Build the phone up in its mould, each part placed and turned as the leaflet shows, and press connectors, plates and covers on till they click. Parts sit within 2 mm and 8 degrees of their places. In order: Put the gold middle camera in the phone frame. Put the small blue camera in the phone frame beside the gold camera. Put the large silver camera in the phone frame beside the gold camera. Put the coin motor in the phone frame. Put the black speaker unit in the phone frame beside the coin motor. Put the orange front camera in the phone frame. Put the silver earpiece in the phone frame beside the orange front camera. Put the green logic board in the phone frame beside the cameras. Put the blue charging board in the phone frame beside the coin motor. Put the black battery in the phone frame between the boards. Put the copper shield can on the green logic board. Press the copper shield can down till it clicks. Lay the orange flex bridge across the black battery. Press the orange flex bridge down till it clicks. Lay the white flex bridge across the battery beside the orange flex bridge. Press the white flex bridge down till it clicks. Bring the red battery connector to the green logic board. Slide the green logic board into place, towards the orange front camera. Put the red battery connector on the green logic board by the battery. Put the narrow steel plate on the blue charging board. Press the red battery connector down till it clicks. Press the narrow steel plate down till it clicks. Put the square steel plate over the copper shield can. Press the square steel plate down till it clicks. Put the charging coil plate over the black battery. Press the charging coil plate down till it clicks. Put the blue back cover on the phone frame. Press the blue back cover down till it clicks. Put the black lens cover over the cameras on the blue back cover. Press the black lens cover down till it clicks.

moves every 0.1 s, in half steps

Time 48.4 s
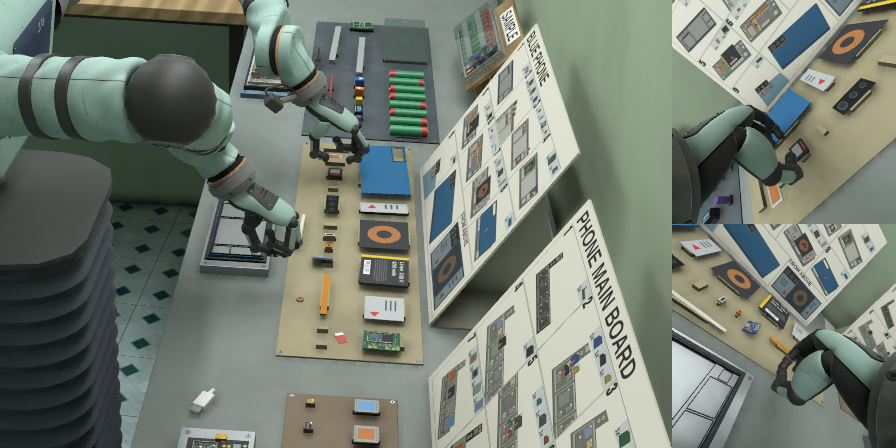C530 R490698565500600500597500477000t514533590i516543592m506537557e463615509 L511702644500600500400500509014t514479590i514441592m505464563e458625706

R526478423 L498496498
R527480419
R528484424
R525488433
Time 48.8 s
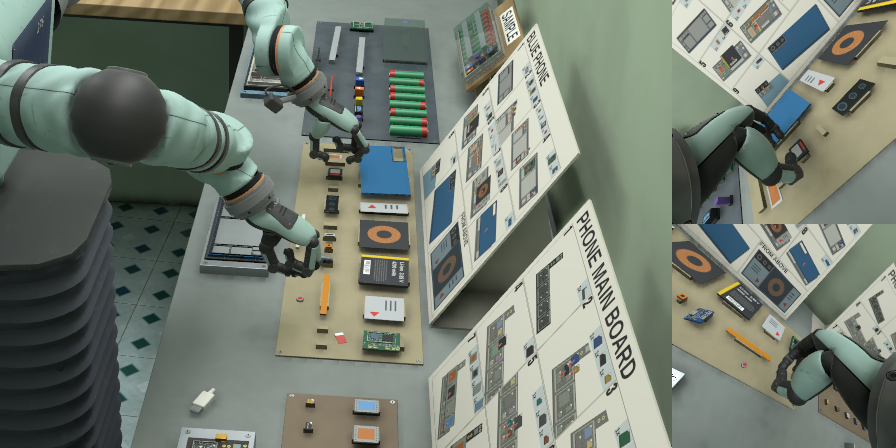C530 R497694548500600501597500477000t514533590i516543592m506537557e453612494 L511702644500600500400500509014t514479590i514441592m505464563e458625706

R518492452
R509496469
R502498486
hold
